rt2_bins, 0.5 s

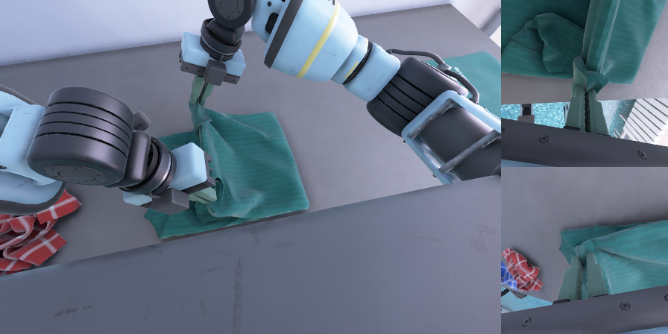R 560 28 889, -1 46 -89, 1 -89 -46, 8. L 332 35 887, 0 -37 -93, 0 -93 37, 3. Base. Head -12 63. Camera 189 -13 1252, 44 -9 -89, -20 -98 0

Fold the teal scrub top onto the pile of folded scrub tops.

0 128 166 93 120 128 127 237 128 166 92 121 128 129 253 128 128 128 128 128
